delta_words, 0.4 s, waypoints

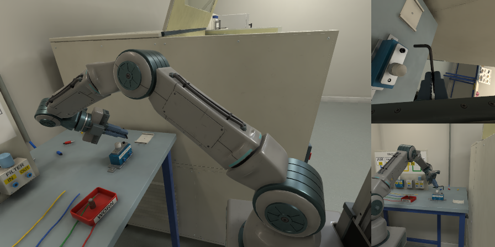R -239 331 615, 75 56 35, 51 -83 23, 5. Base. Camera 453, -2 44 90, 100 5 0

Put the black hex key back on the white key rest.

R right 16 down 1 away 44 tipnear 8 cw 13 tipleft 26 open 1 B500500500
